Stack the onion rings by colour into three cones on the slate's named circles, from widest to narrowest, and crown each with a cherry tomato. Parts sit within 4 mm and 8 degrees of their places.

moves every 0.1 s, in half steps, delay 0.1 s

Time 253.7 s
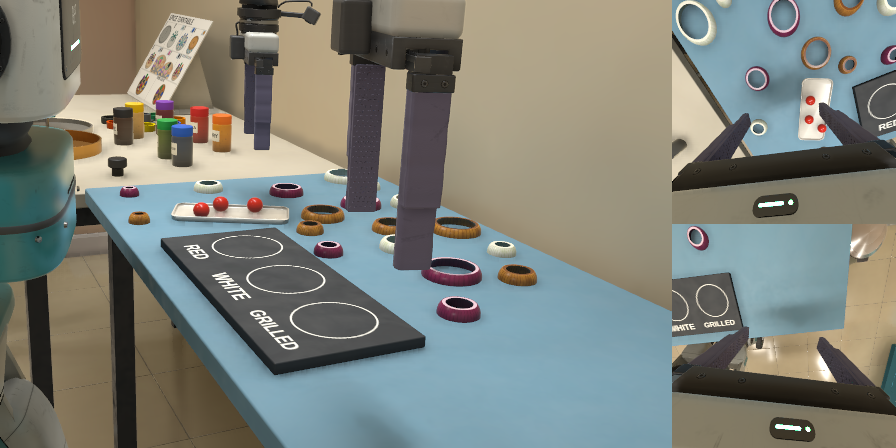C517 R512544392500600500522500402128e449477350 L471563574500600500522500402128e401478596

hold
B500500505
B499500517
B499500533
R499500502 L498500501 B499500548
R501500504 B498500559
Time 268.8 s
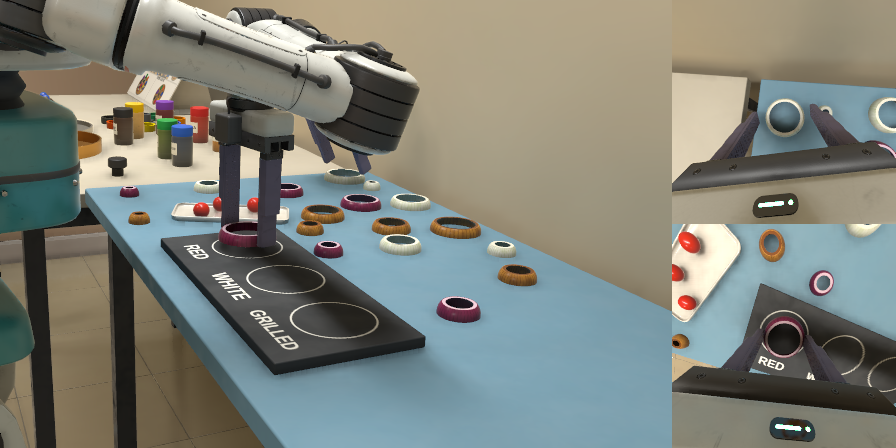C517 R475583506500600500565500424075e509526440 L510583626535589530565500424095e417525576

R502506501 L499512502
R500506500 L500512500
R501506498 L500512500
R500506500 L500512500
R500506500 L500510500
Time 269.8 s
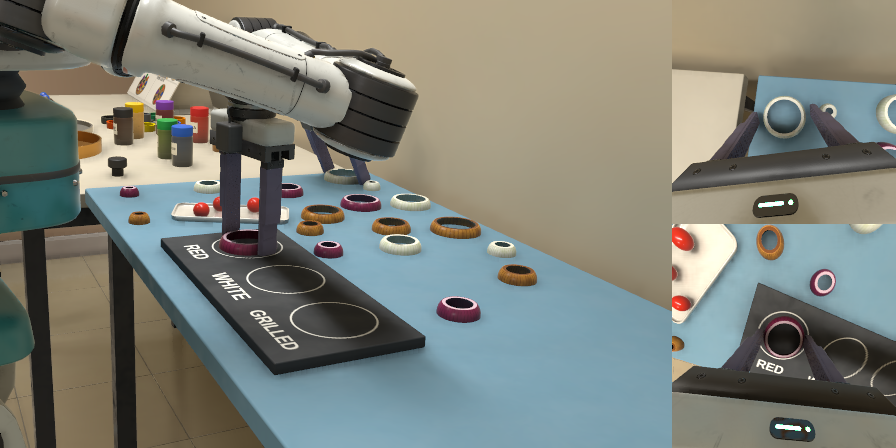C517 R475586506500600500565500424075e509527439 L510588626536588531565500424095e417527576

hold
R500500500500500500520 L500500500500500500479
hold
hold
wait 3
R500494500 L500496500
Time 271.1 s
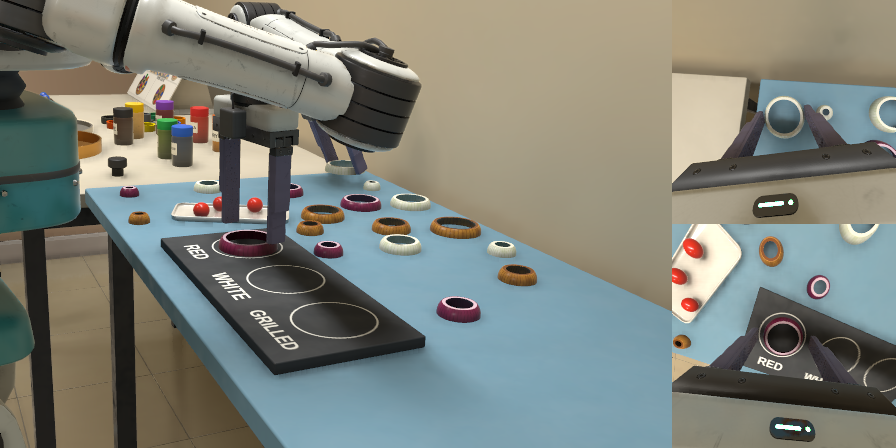C517 R477580507501600501566501425095e509525440 L510582626536588530564500423075e416526577

R567474536506496491500 L500478500500514500500
R581480544508496492500 L500478500500514500500
R586488550508494492500 L499480496500514500500
R589492548509494490500 L498484485498514499500
R589496548509496490500e501482511 L497486466500512500500
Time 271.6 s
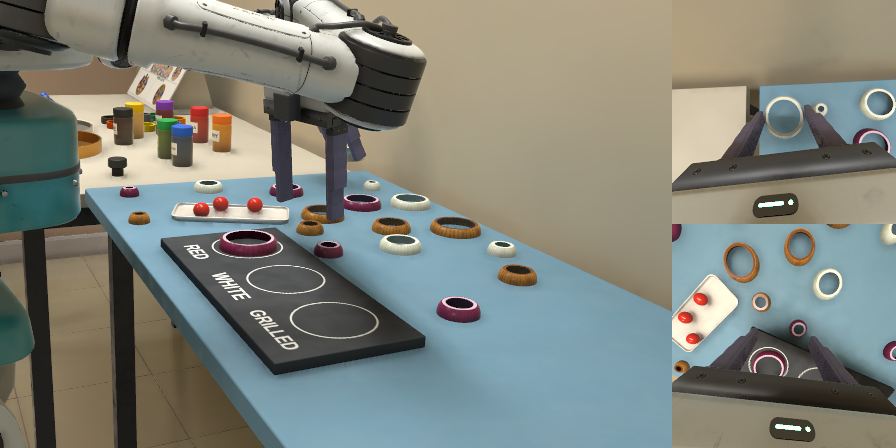C517 R495575517506600507569501428095e511520441 L510577625540588526555500416075e414524579

R589500548509496490500 L492486442500512500500
R588504550509494490500 L490488421500514500500
R586508550509494490500 L487490410500514500500
R588508550509496490500 L487490399498514501500e477518508
R589510548511496490500 L488490396498514501500e484514504
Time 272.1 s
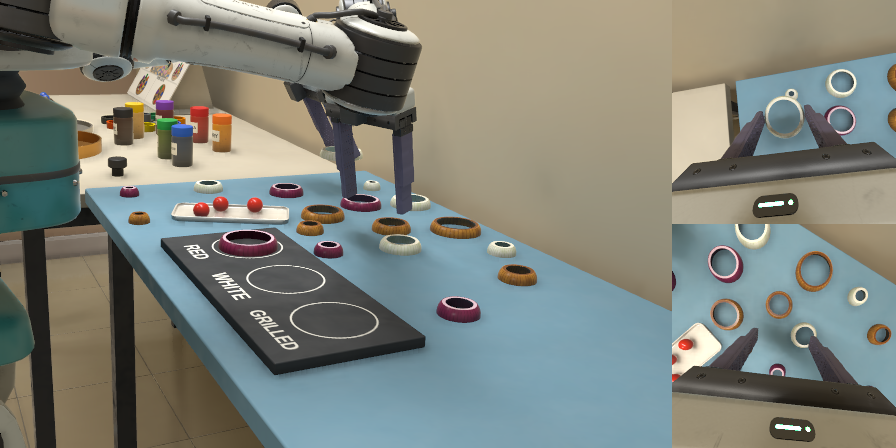C517 R519575531514598515573500431095e510518446 L508573608543588521544500410075e407530583

R588514550511494490500 L486492395499514502500e490516499
R588516550511494490500 L486494395499514502500e495516495
R585518547509496490500 L488492396498514499500e500516492
R576520543509496490500 L488494396498514499500e505514489
R559520536508496492500 L486496395498514501500e512512487
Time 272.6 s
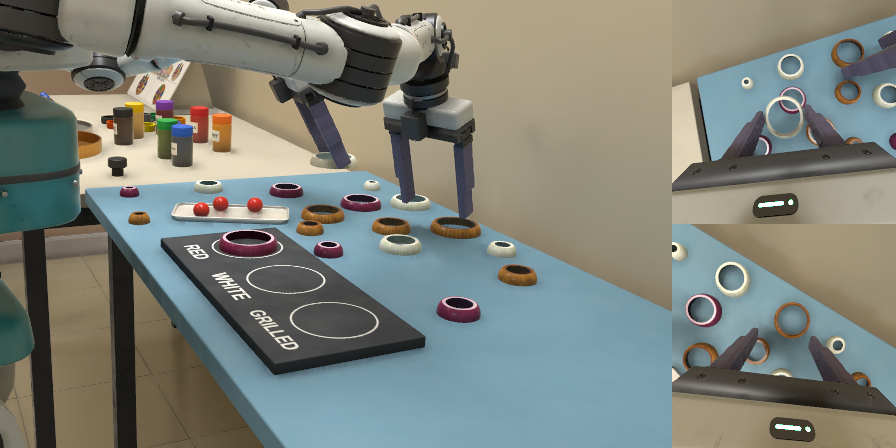C517 R546580545521595524576500435095e506517457 L504570577545588515531500405075e404535582

R539518525508496494500 L486494395498512501500
R521512514 L486496397499512502500
R509506506 L488496396500514500500
L488496397500514500500
L488498397499514502500
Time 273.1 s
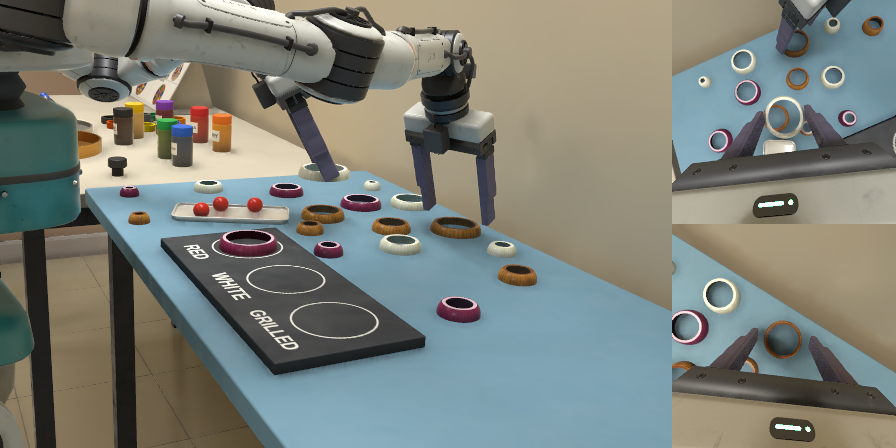C517 R553583549523593528577500437095e502518464 L501569551547588509520500402075e408538577

L488500397499514502500
L486504397498514499500
L486504397498514499500
L486506397500514500500
L488508397500514500500e534502457
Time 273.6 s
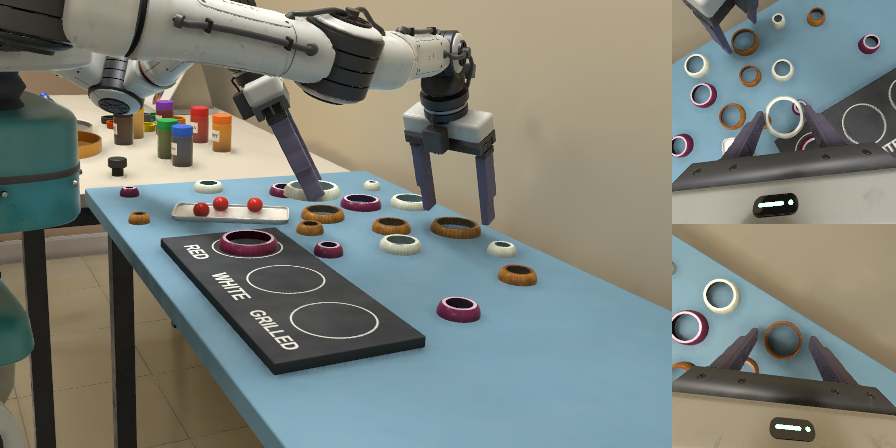C517 R553583549523593529577500437095e502518464 L497569522547588503507500400075e416541568

L488512397499514502500
L488514397498514499500
L486520397498514499500
L487526401500514500500
L490532413500514500500
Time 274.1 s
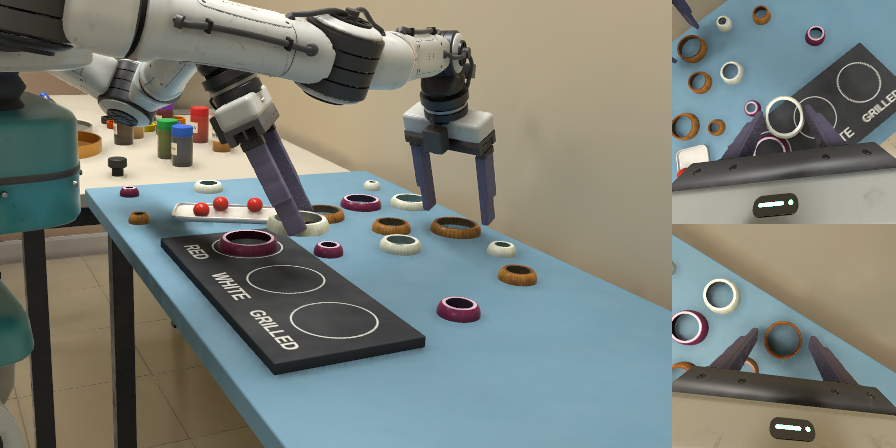C517 R553583549523593529577500437095e502518464 L494573494547588497494500400075e425543554

L491534431498512499500
L493532455498510499500
L496524474
L499512489
hold
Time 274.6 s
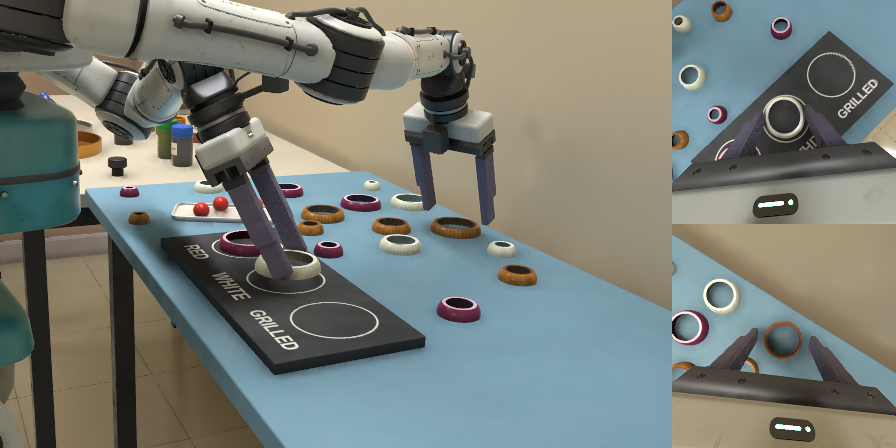C517 R553583549523593529577500437095e502518464 L492582477547588492484500401075e427547545

hold
hold
R500502500 L500500500
R500506500 L500502500
R498510499 L499506502
R498512499 L499506502502500501500
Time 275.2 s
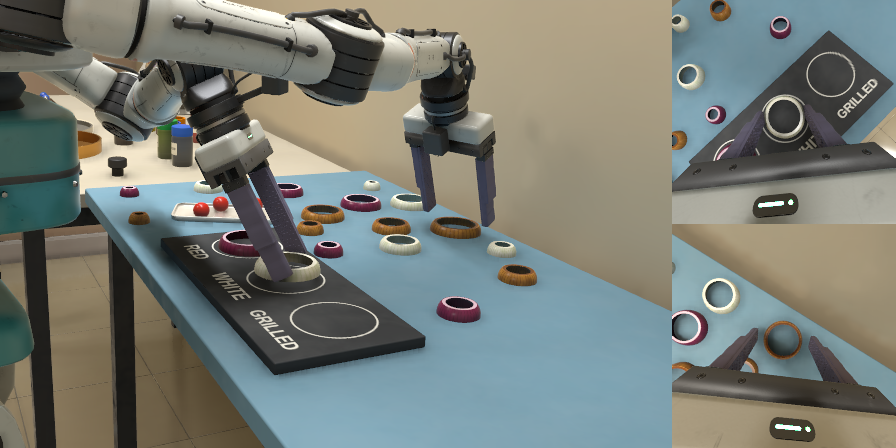C517 R553584549523593529577500437095e502518464 L491582477547588492484500401075e426547545

R501512498501500498500 L498504499
R501512498 L500504500
R500510500 L500506500
R500510500 L500506500
R500510500 L500504500
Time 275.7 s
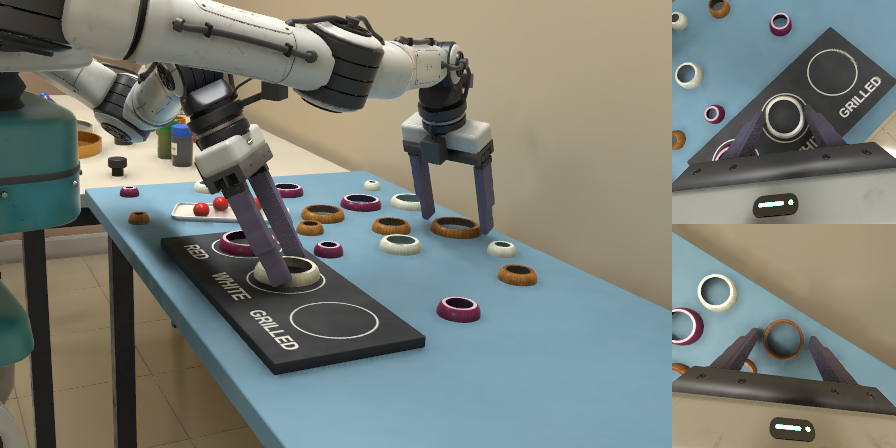C517 R553587549524593529577500437095e502520463 L491584477546588493484500401075e426547545

R500508500 L500504500
R500504500
R500502500
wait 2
R500500500500500500479 L500500500500500500518
hold
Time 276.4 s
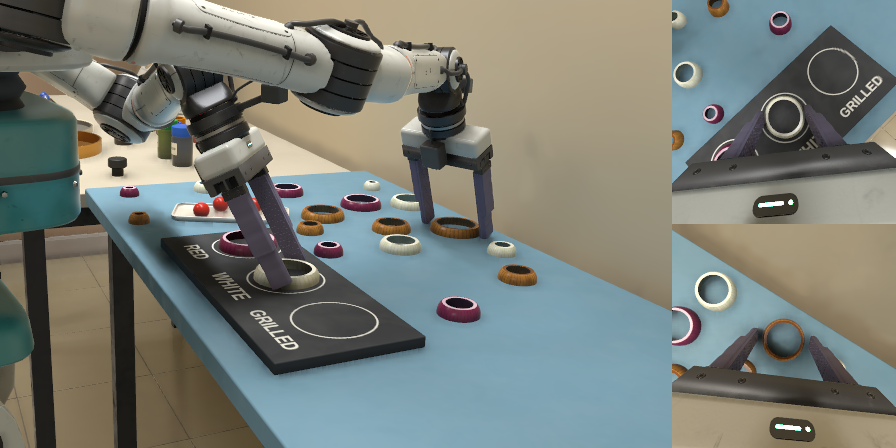C517 R553588549524593529577500437095e501521464 L491584477547588493484500401075e426548545

hold
hold
hold
hold
hold
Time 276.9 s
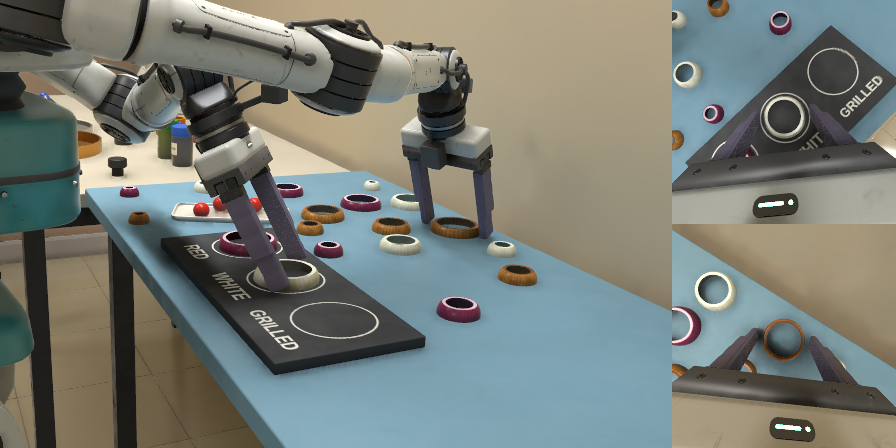C517 R553588549524593529577500437095e501521464 L491584477547588493484500401093e426548545

hold
hold
R500490500 L500488500
R500480500 L499474502
R500474500500498500500 L501468511500498500500
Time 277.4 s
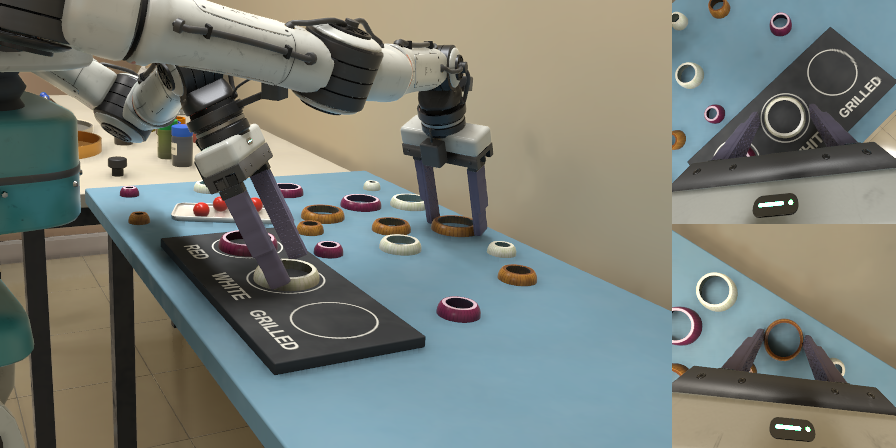C517 R553587549524593529577500437075e501520463 L491582477547588493484500401093e426547545

R500472500 L506468524499496502500
R500472500500496500500 L513472547499490502500
R500474500500494500500 L517476571500486500500
R500476500500492500500 L520480590500484500500e487484550
R499478502499492502500 L523482603500484500500
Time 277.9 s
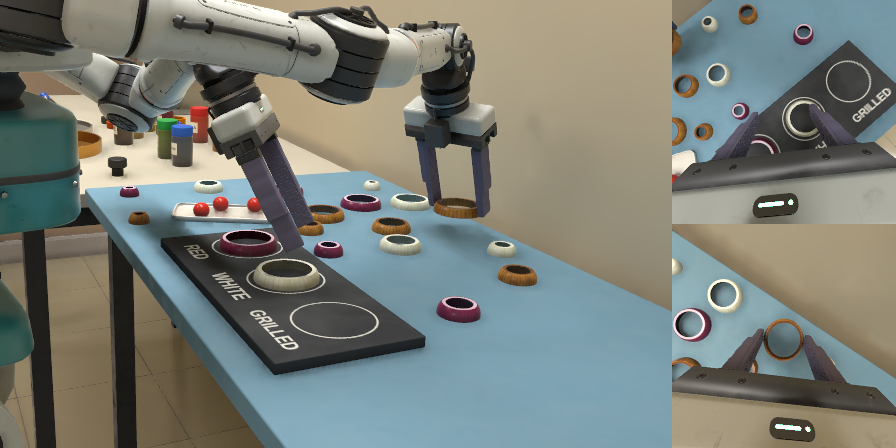C517 R553579549523593530580500440075e503517462 L494575490546589496492500400093e426544550

R499482502499492502500 L525484608500484500500
R500484500500494500500 L525486608500484500500
R500484500500494500500 L523490607502484501500
R499486498500492500500 L523492607502484501500
R496488491500492500500 L525492608500484500500
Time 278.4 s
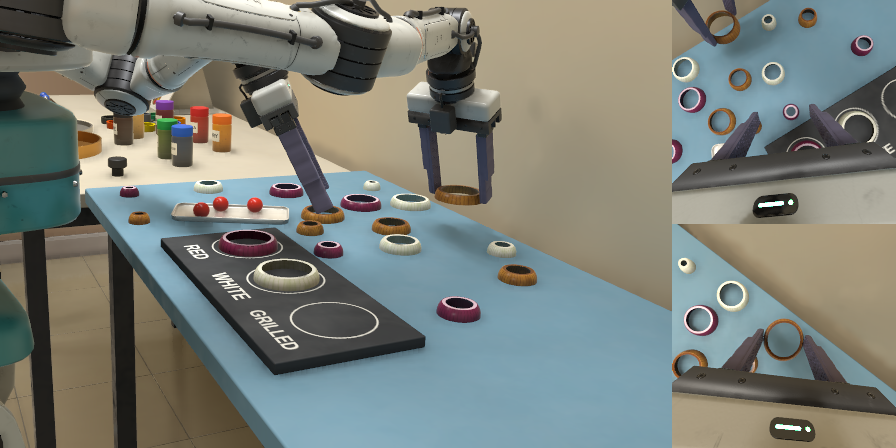C517 R553575549521593531583500445075e503515462 L500571517546589503506500400093e420541564

R493488480500494500500e518494463 L525494608500484500500
R481490462502494501500 L524494606502484501500
R472490441502492501500 L524496606502484501500
R465492422499492502500 L524496606500484500500
R458492415499492502500 L523496607500482500500
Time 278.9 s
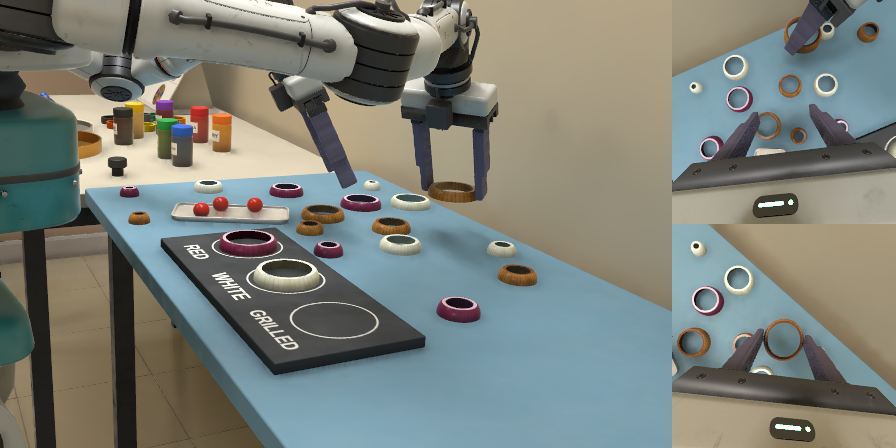C517 R548571539519592534587500452075e509515448 L507570549544589510522500403093e415537573

R454494409499492502500 L525496608501482498500
R456494408499494502500 L524498606502484501500
R456496410498494501500 L522498597502484501500
R456498410498492501500e494496403 L519498584501484498500
R456498410499492502500e489490402 L513498559501488498500
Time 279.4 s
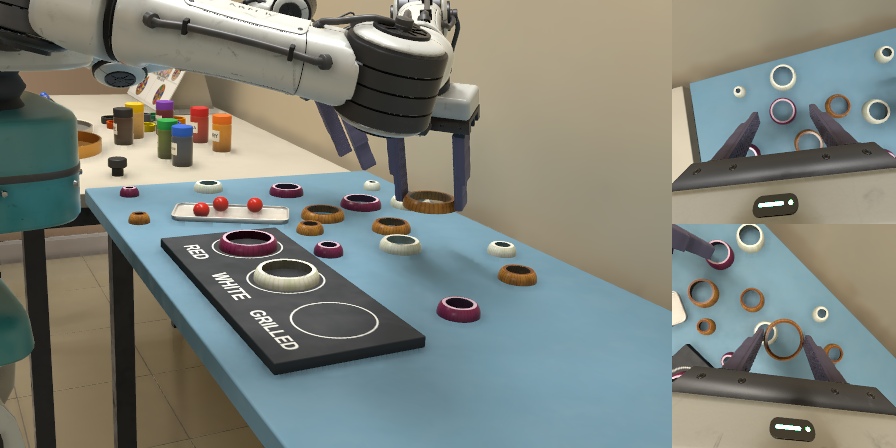C517 R536570514517592534590500457075e513518420 L514569578542589517538500407093e414532576

R456498408499492502500 L507498535502492501500
R456502408499492502500 L504500516
R457504410499492502500
R457506410499492502500
R456508410498492501500
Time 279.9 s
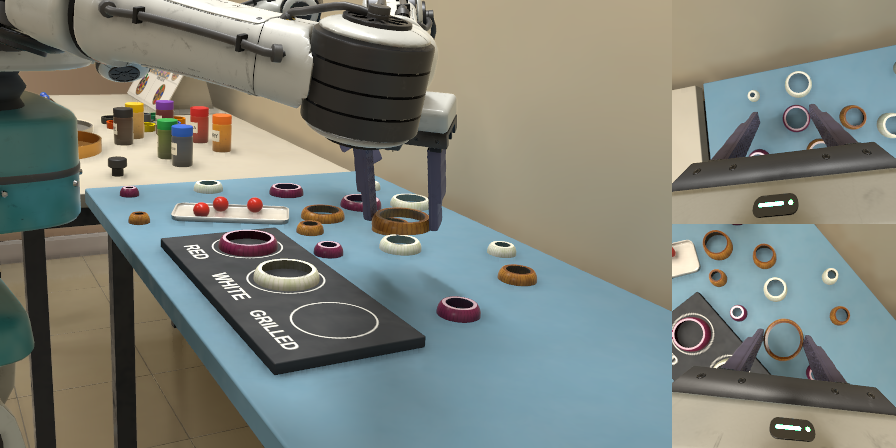C517 R524570489514592536593500464075e507515393 L515569585541589519542500409093e416529576

R457512410498492501500
R457516410499494502500
R456520410499494502500
R457524412500492500500
R461530419500492500500
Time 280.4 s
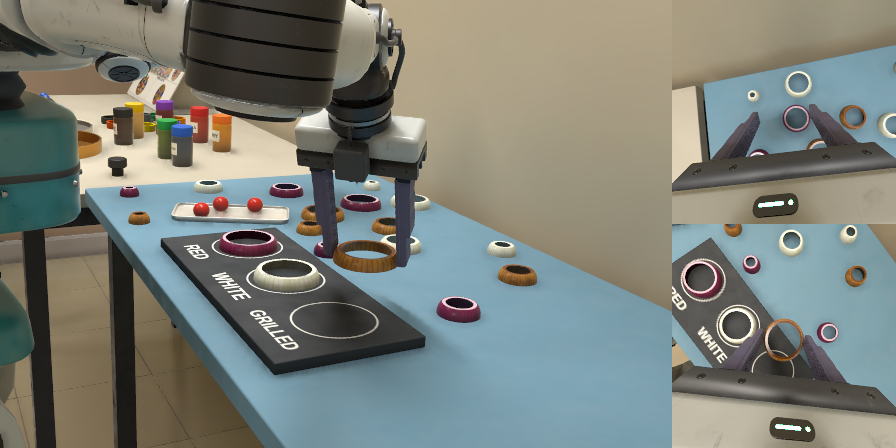C517 R514573466511593536595500470075e491507369 L515569584541589519542500409093e416529576

R466534431499492502500
R476532450
R485526469498496499500
R491516485498498499500
R497506495
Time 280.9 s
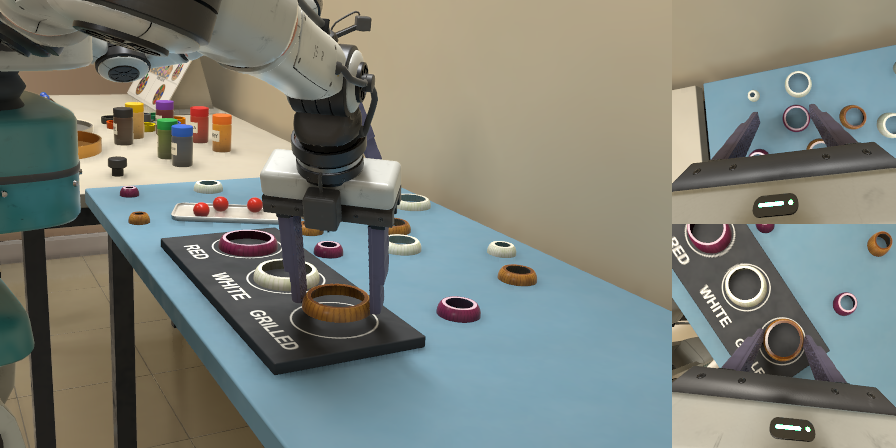C517 R505582450509593537597500476075e476498357 L515569584541589519542500409093e416529576

hold
hold
R502502501
R500506500
R500510500
R500510500
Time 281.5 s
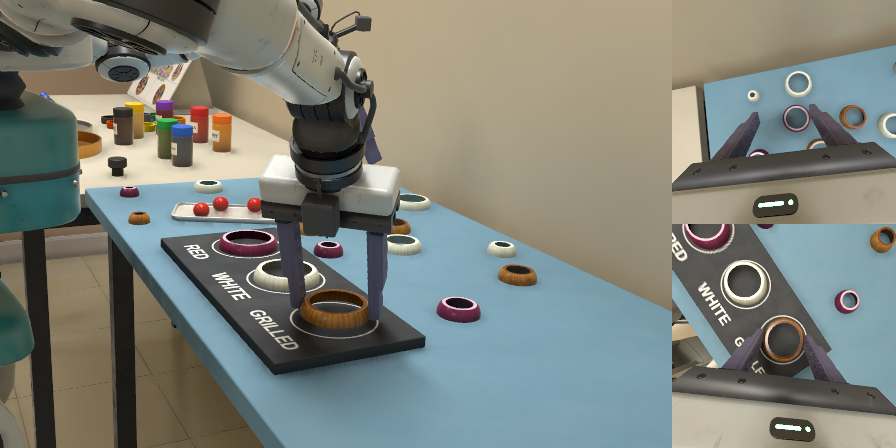C517 R505583449509593536597500475075e476497357 L515569584541589519542500409093e416529576

R500508500
hold
R500502500
hold
hold
R501500498500500500518 L500500500500500500492
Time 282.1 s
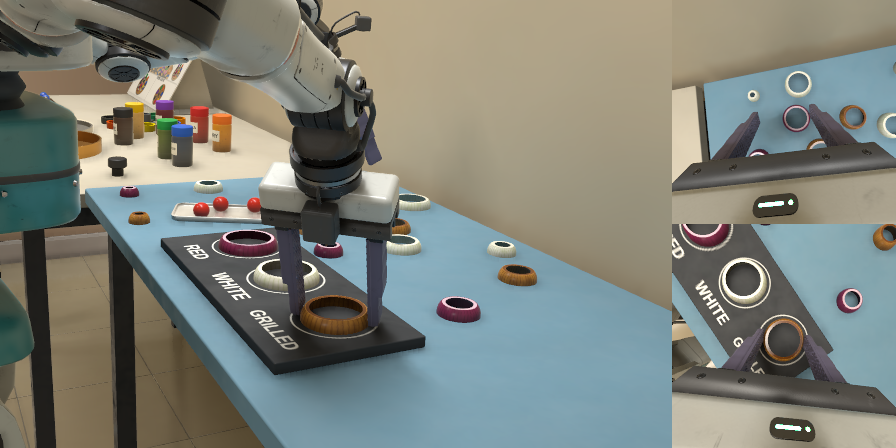C517 R505585450509593536597500475075e476498358 L515569584541589519542500409093e416529576

hold
hold
hold
R500498500
R500492500 L506506500501500498500
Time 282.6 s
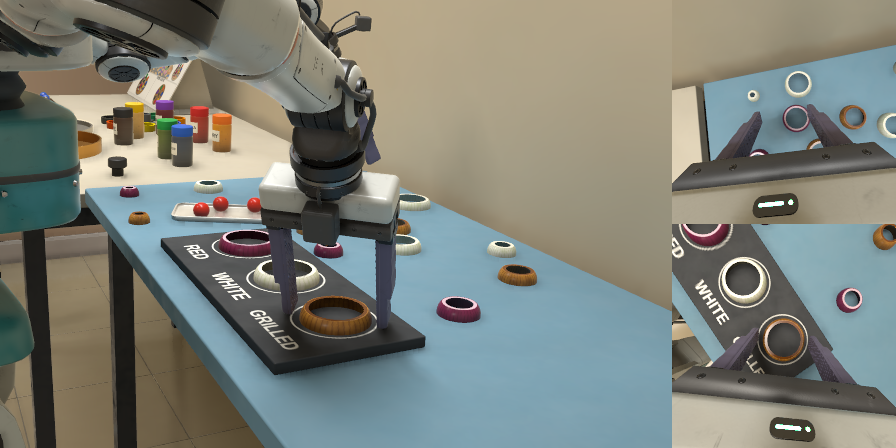C517 R505585449509593536597500475093e476498358 L515569584541589519542500409085e416529576

R500484500 L516514500501502496500
R501480498498504501500 L533524498502504494500
R505480497496512501500 L548528498504504493500
R510480492491522504500 L561530497504504493500
R516480486488530505500 L568528499502504492500
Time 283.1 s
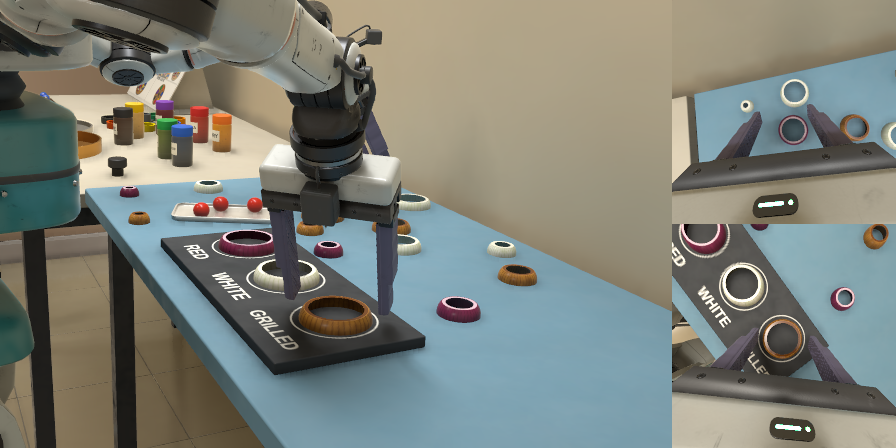C517 R506580449511594533595500469093e476497357 L524574584545587520540500408085e419530573

R521482483488534505500 L566528499503506490500
R522482479486536507500 L556526498504506491500
R522482479485536509500 L542522499504504493500
R522482479487534509500 L527518499
R524482479489534510500 L512510501501500496500
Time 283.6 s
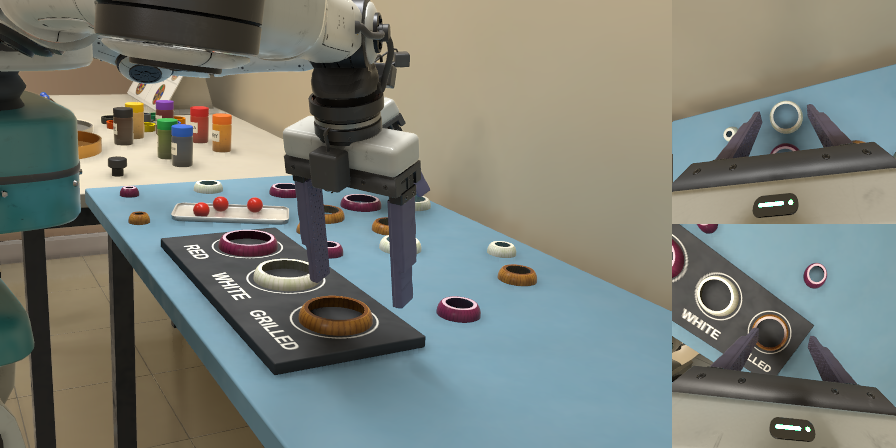C517 R512575443513598517580500440093e480500360 L538582584551584520536500407085e429527562

R522484479489536510500
R522484479489536510500
R522486479491534512500
R522488481491534512500
R519490484493534513500
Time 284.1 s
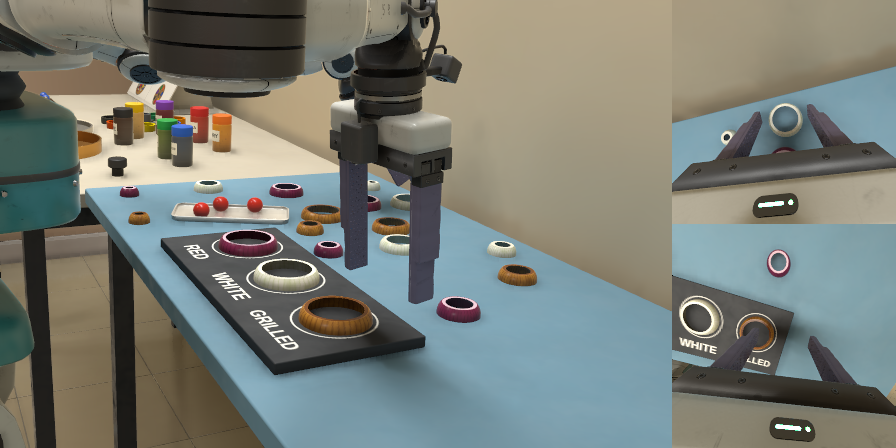C517 R517571438507600506558501419093e486504364 L539582584553583520536500407085e429527560

R513490489496526509500
R508492492497518505500
L500500500
hold
hold
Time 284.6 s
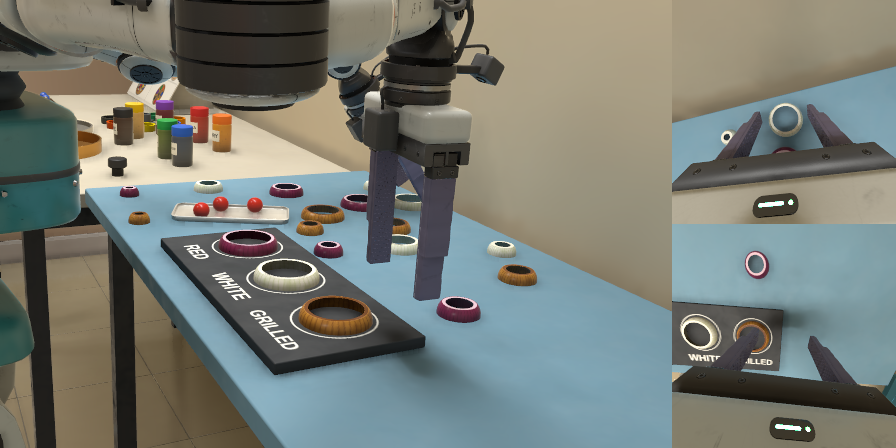C517 R521569435500600500539500408093e489506367 L539582584552583520536500407085e429527560

hold
L501504498
L501508498
L500512500
L500510500500502500500
L500510500
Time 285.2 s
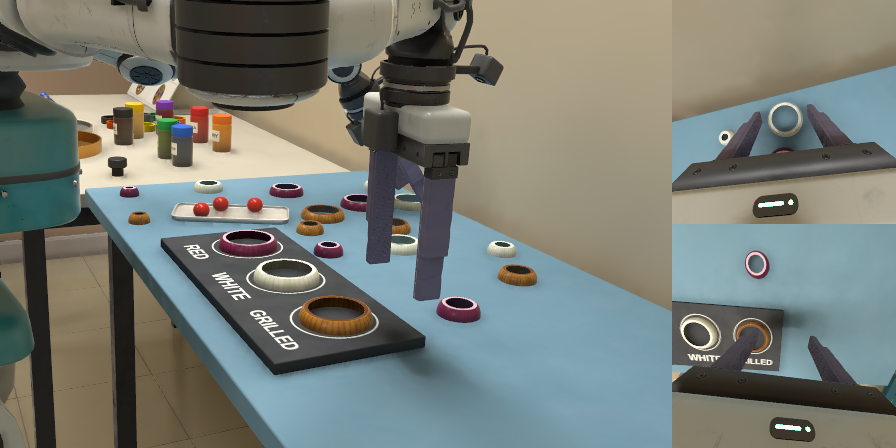C517 R520569435500600500540500408093e489506367 L539584584552583520536500407085e429528560

L500510500
L501510498
L500510500
L500510500
L500508500
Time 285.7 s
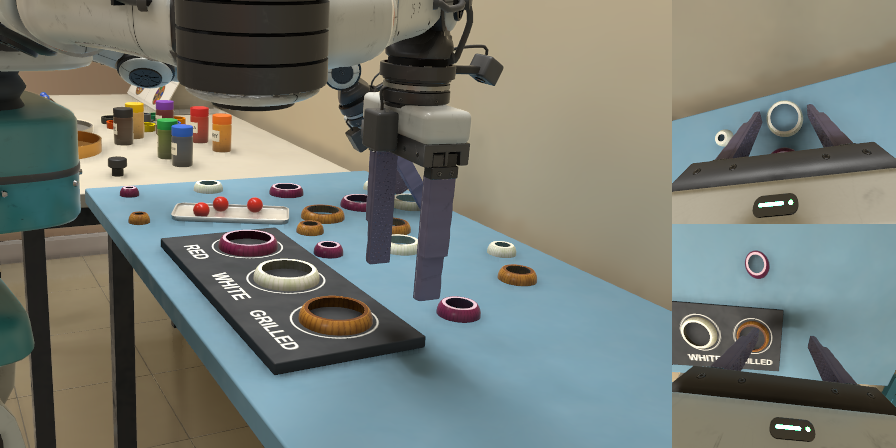C517 R520569435500600500540500408093e489506367 L539587584553583519535500406085e430529559

hold
hold
hold
R500500500499500502483 L500500500500500500479
hold
hold
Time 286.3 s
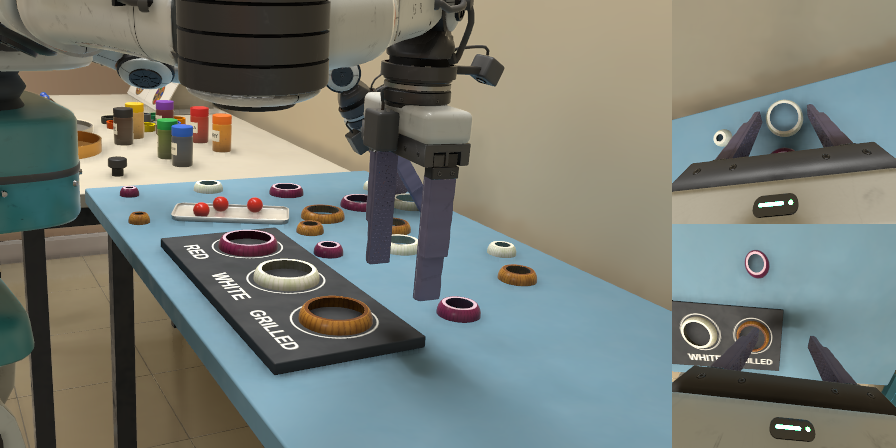C517 R520569435499600500540500408093e489506367 L539588584553583519535500406085e430529559

hold
hold
hold
L500492500
L500478500
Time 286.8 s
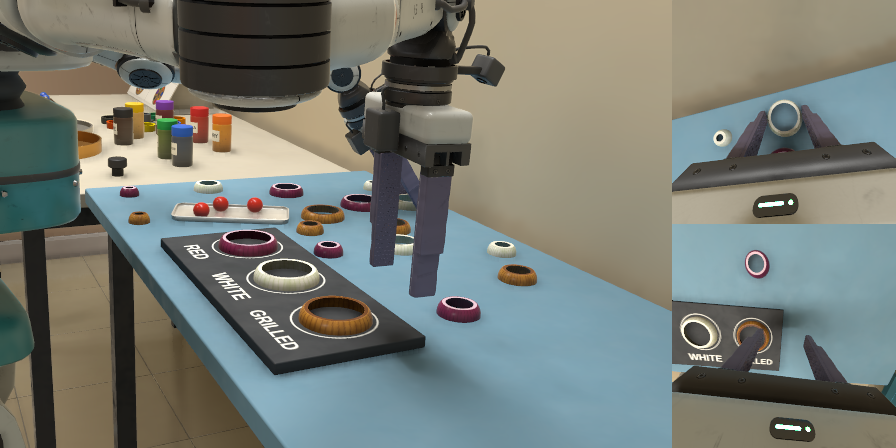C517 R520569435499600500540500408076e489506367 L539588584553583519535500406065e430529559

R500502500500498500500 L497466495
R500502500500496500500 L493464486500502500500e490492522
R500502500500494500500 L487466470500506500500e483502526
R500504500500494500500 L476470448500510500500
R500504500500496500500 L467476427499512502500
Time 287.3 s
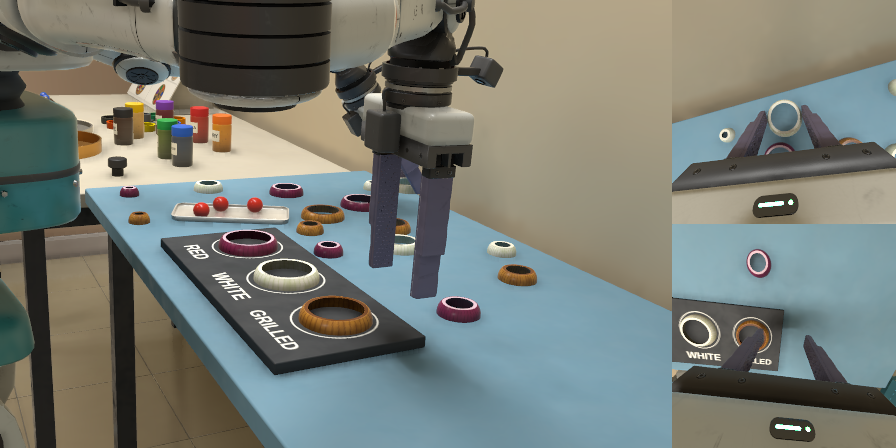C517 R521569435499600500543500410076e489506367 L537579579553583518532500405065e427528563

R500504500501496498500 L460480415499512502500
R500504500501494498500 L457484406500512500500
R500504500500494500500 L455488403500514500500
R500504500500494500500 L457488404499514502500
R500504500500494500500 L458490402499514502500e492512500
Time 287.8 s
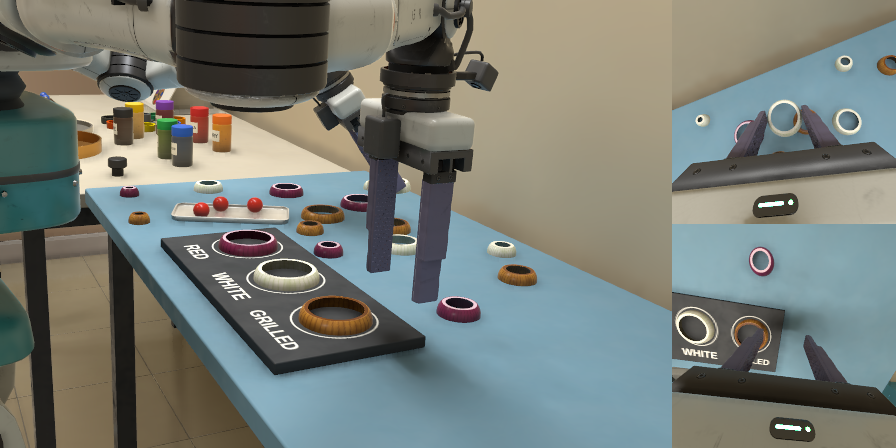C517 R520570435500600500547500412076e489506367 L526573554555582512521500402065e420536568

R501506504500496500500 L456494401499512502500
R502506515500496500500 L455496403498512501500
R504506532500494500500 L458498402498514501500
R507506553500494500500e539518541 L459498404500514500500
R507506574500494500500e550522561 L458500402500512500500
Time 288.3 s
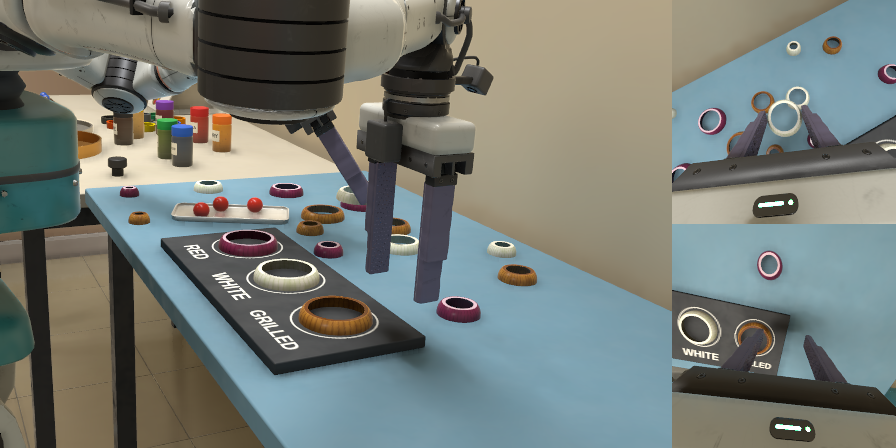C517 R521572439500600500551500414076e492508370 L515572530556583506510500400065e418541566

R510506589498494499500e556528577 L457502404499512502500
R509508598500496500500 L457502404499514502500
R509508600501496498500 L457506404499514502500
R508508597501494498500 L457508404500512500500
R509508600500494500500 L457510404500512500500e516510463
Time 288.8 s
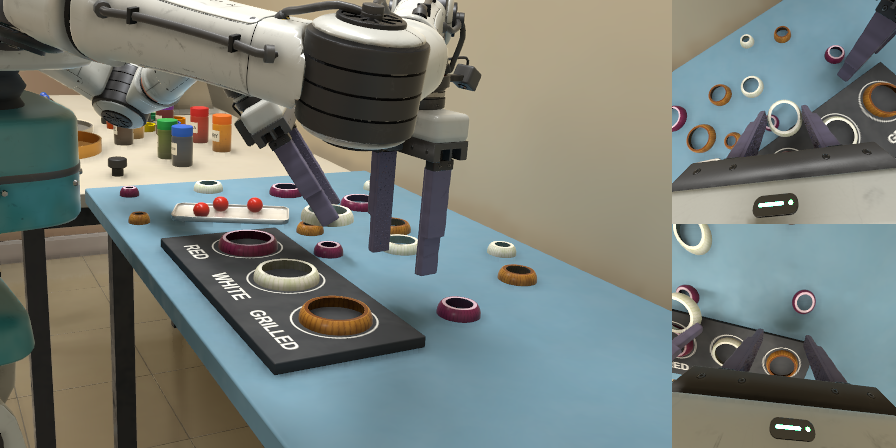C517 R523574463499600499555500417076e506515391 L503572503556583499498500400065e421545558

R511510600500494500500 L458514408499514502500
R511512600502494499500 L463518420498514501500
R509512598502494499500 L469520436498512499500
R509514598 L480518458500508500500
R511516600502496499500e502496596 L490514475
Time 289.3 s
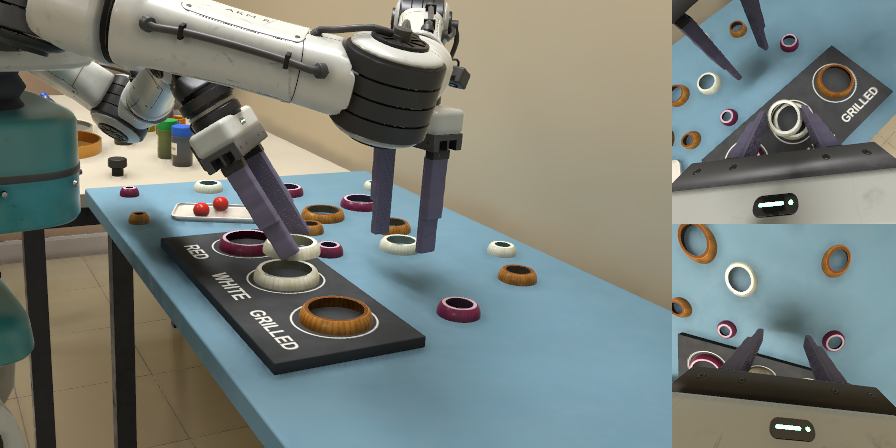C517 R526577493499600499560500420076e512520418 L492577479555583492485500401065e424548548

R511518600502494499500e495496598 L496508491499502502500
R510518594501494498500e487498596
R509520583501494498500
R507520566502494499500
R505518545
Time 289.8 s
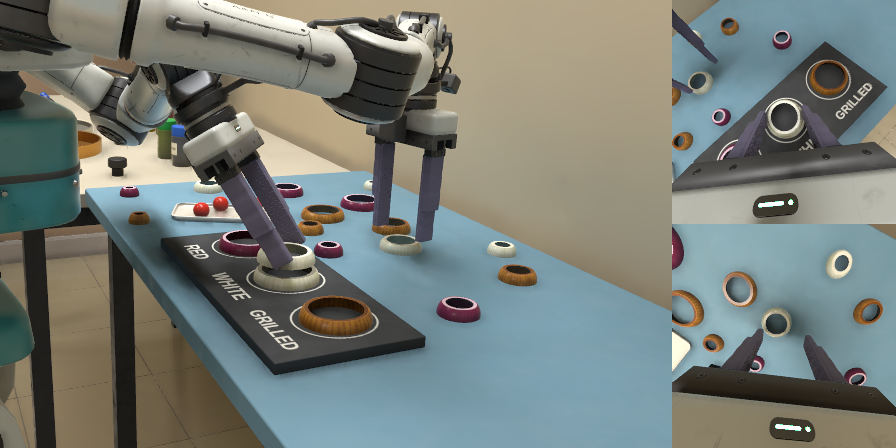C517 R528582518499600499564499423076e510519445 L491578477555583491484500401065e424549546

R504512524
R504506509
R501502502
hold
hold
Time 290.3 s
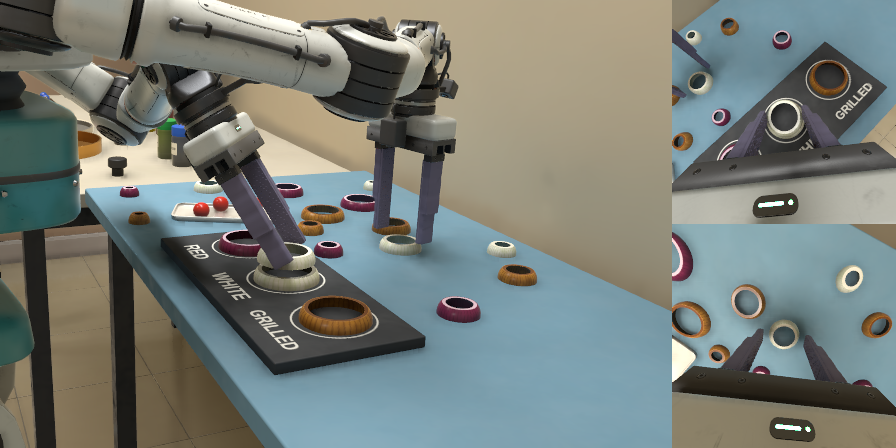C517 R529584523500600500565500424076e507520451 L491578477555583491484500401065e424549547

R500502500
R500506500 L502502501501500498500
R501510498500498500500 L502506501
R500512500 L500506500
R500512500 L500506500
R498512499 L500506500
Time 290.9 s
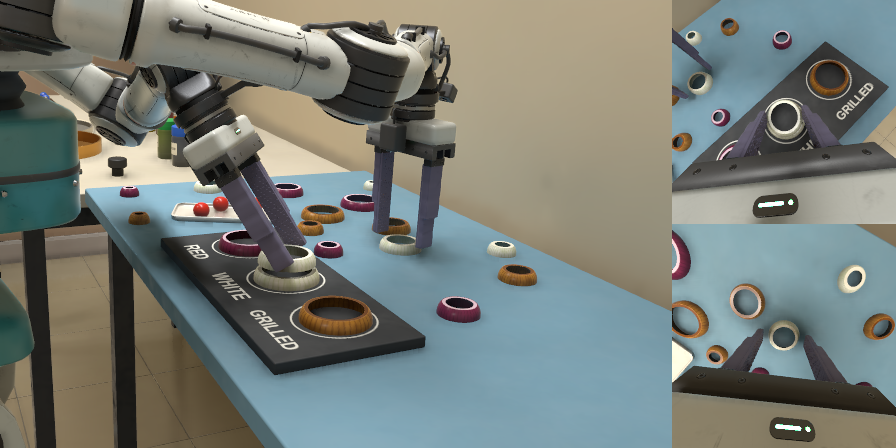C517 R529586523500600500566500425076e507521451 L492579477555583491484500401065e424549547

R500512500 L500506500
R500510500 L500506500
R500508500
L500502500
hold
